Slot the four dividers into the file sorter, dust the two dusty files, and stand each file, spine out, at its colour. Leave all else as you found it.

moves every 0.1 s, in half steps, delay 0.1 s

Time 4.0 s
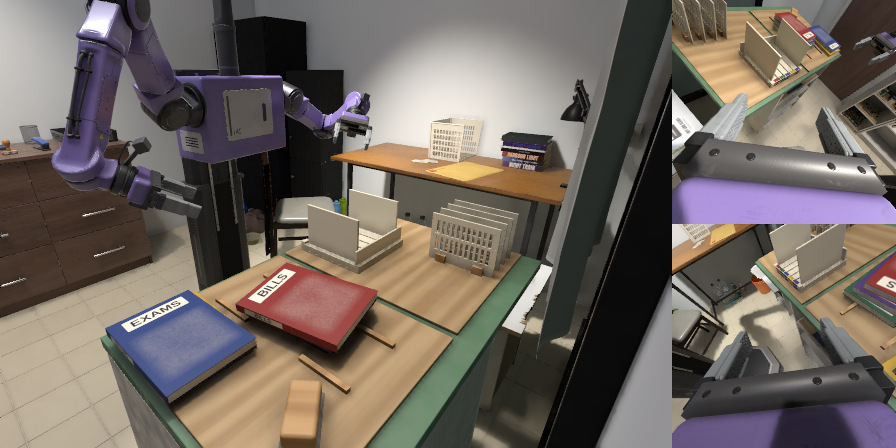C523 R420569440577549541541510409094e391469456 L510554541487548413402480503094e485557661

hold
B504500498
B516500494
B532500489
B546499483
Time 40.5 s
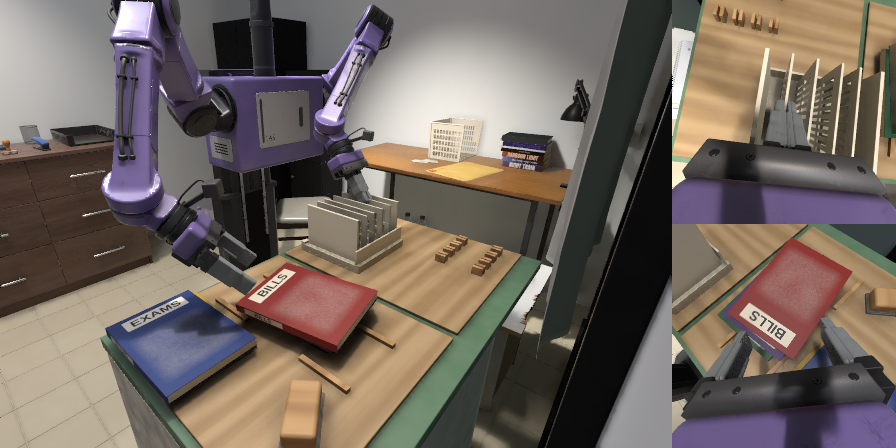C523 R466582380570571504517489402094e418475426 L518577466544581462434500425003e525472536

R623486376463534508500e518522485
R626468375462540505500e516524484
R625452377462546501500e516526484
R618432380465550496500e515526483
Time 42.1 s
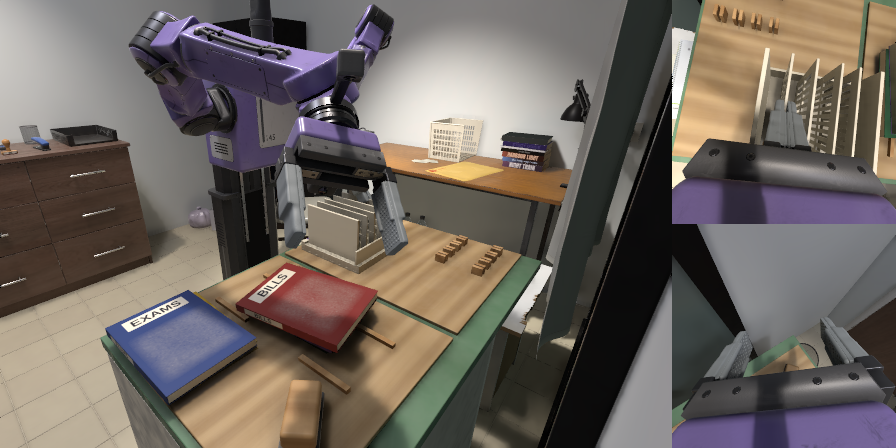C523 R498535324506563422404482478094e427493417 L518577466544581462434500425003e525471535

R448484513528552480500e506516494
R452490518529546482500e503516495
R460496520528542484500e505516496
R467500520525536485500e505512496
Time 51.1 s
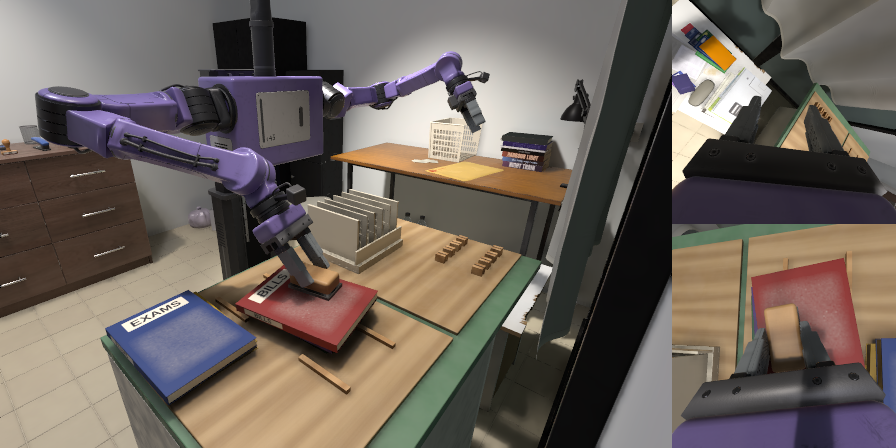C523 R487586386554581476450509414043e378520415 L609540532539579452480456412060e543522624

R447518413502500501500
R451518415503500499500
R459516429
R471514450
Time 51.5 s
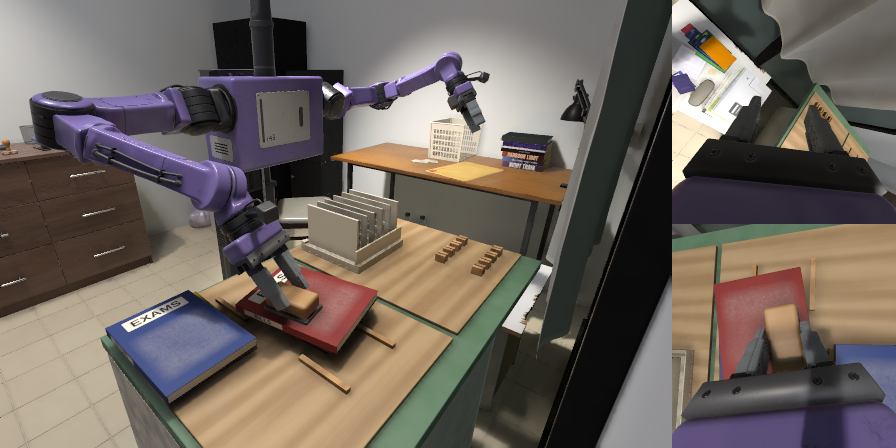C523 R479588371555581478450510414043e375521417 L609540532539579452480456412060e543522624

R490510482
R507508509
R526504539499500502500
R541500564
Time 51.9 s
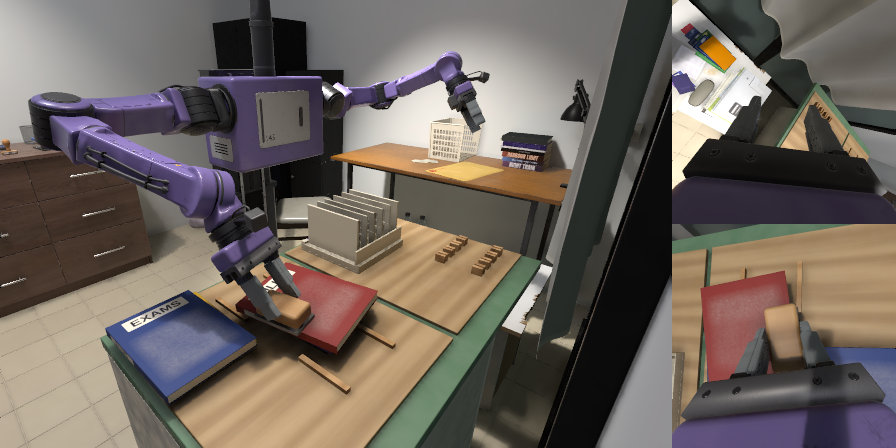C523 R479588371555580477449510414043e375521417 L608539531539579452480456412060e543522624

R550498581498500503500
R553498587
R554500588
R553500583e536492482
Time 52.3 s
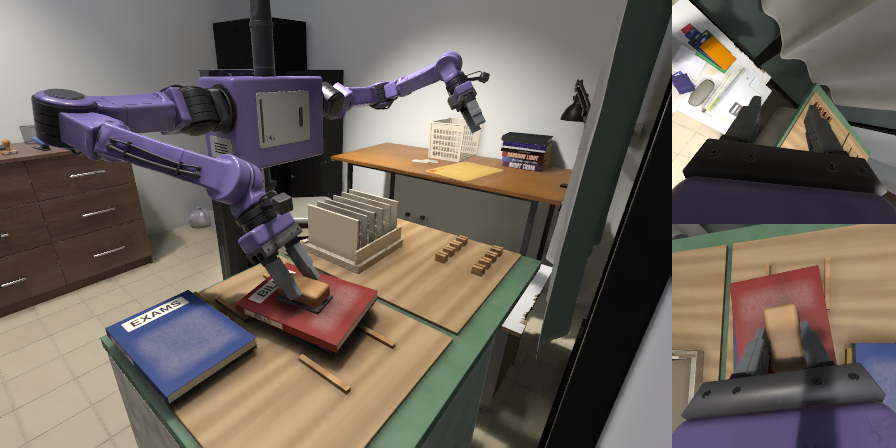C523 R488586385554580475449508414043e379519415 L609540532539579452480456412060e543522624

R548500573e542492483
R546502555
R558504520
R569506485
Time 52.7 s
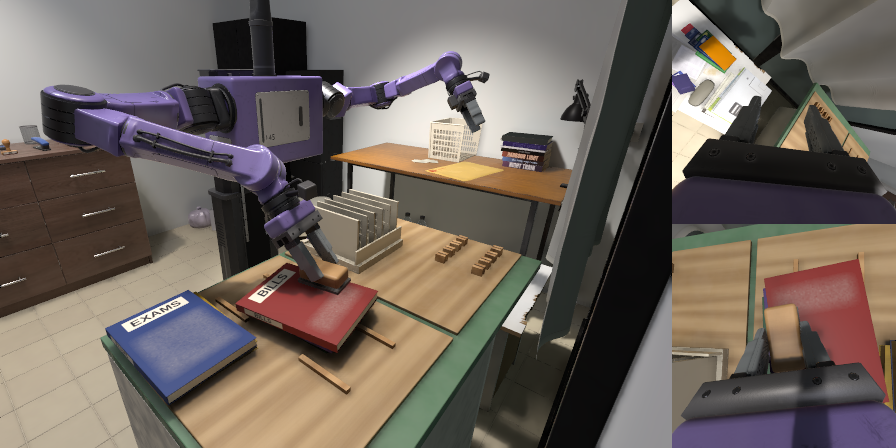C523 R496585395554580475449508414043e386518412 L608539532539579452480456412060e543522624

R551508458
R517510445
R482512433502500501500
R461514421
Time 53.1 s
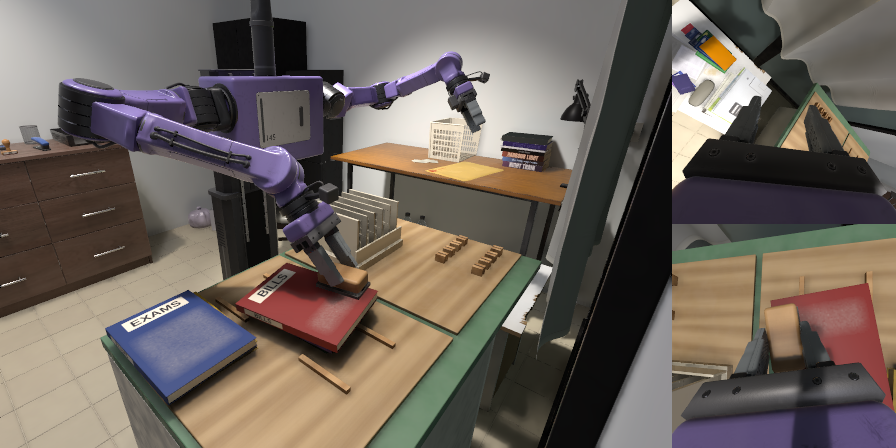C523 R502586387555580476450509414043e392516410 L609540532539579452480456412060e543522624

R452516413
R451516410
R451518410502502501500
R453518414502502501500
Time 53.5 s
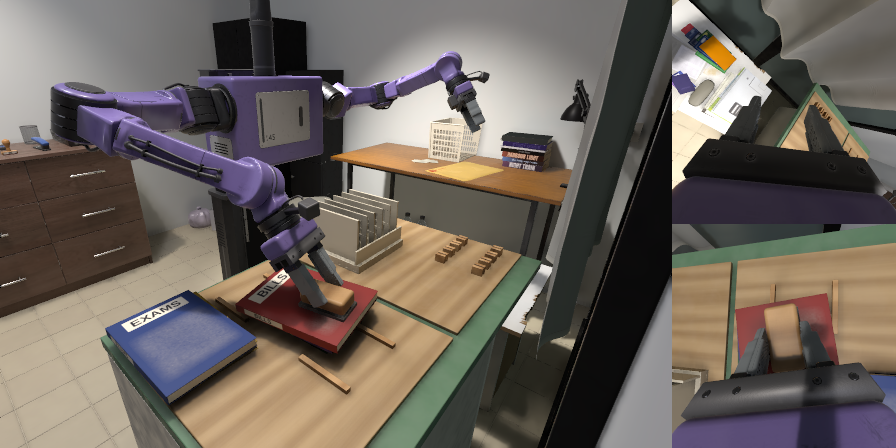C523 R494587372555580477450510414043e388518411 L609540532539579452480456412060e543522624

R461516428502500501500
R472514449
R491510480
R506506510
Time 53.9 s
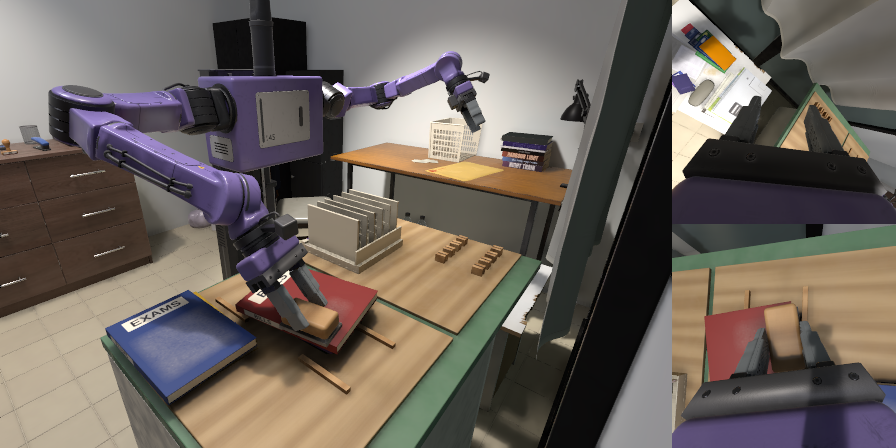C523 R489588363555581478450510414043e387519411 L608540532539579452480456412060e543522624

R525502540
R538500565499500502500
R547498582
R550498588499500502500
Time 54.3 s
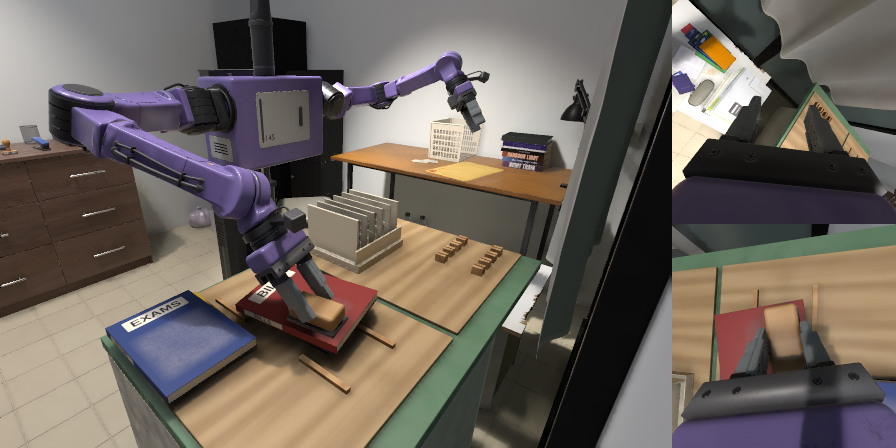C523 R494587371555580476449509414043e389517411 L608539531539579452480456412060e543521624

R552498592
R550498588
R543500577
R534502560
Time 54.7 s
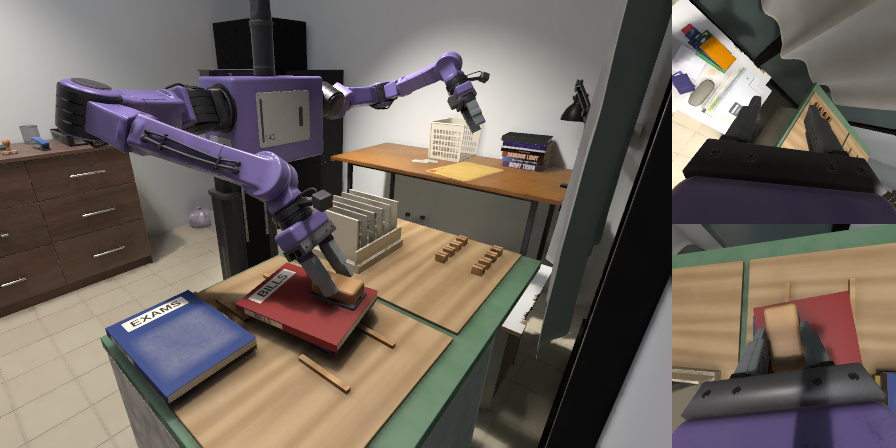C523 R503586387554580476449508414043e394515410 L608540531539579452480456412060e543521624

R521504538
hold
hold
hold
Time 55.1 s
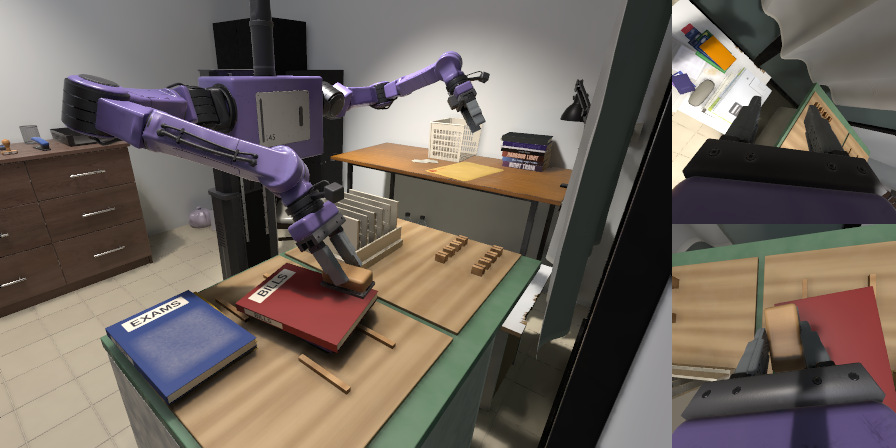C523 R505585390554580476449508414043e396514410 L608540531539579452480456412060e543521624

hold
R502478504
R496454502
R472442493502502497500
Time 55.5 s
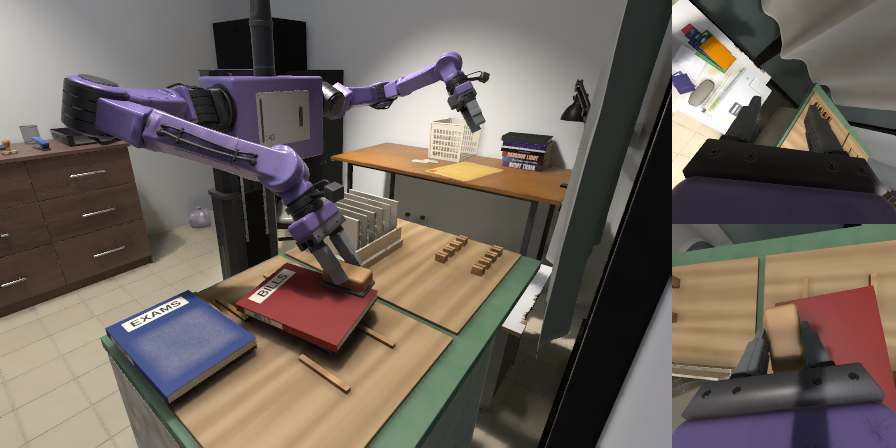C523 R505582390554581476449509414043e395513410 L609540531539579452480456412060e543522624

R435454484503504495500
R392484470502508497500
R362510462500510500500
R347526455498514503500
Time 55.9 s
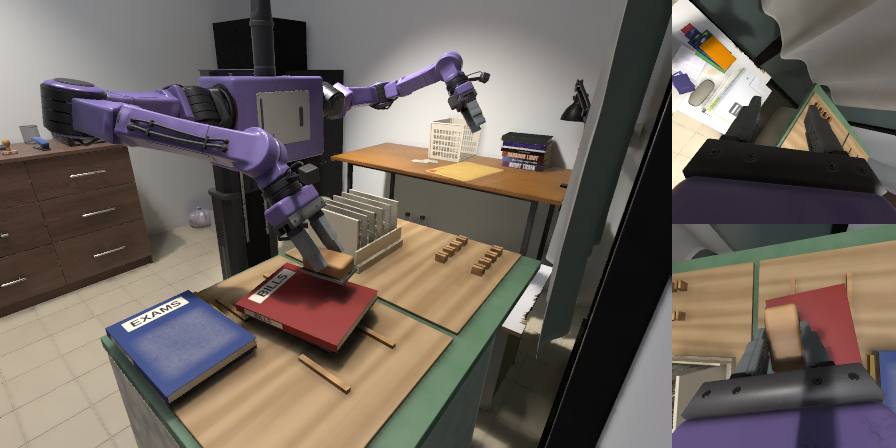C523 R486578385555580474446510417043e378518415 L609540531539579452480456412060e543521624

R342528457496514507500
R339524462496516511500e392572587
R337522468493514512500
R352528479493512512500
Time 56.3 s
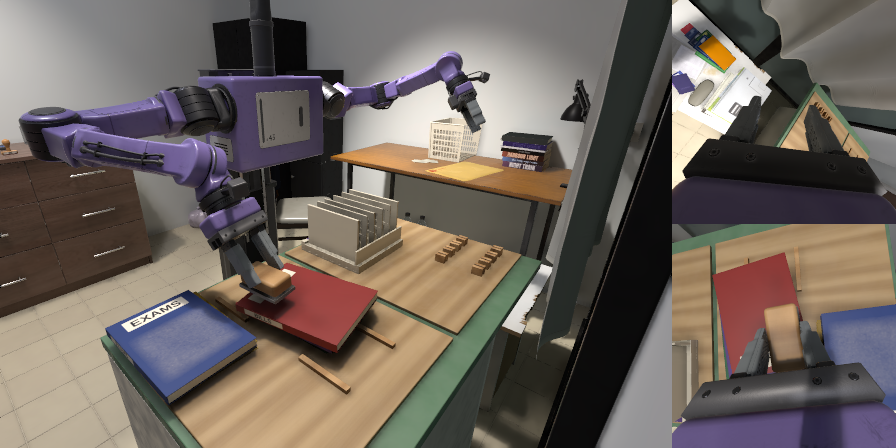C523 R459582379548581467438505421043e358531430 L609540531539579452480456412060e543521624

R375536491494508510500
R419530498
hold
R489504498499502502500
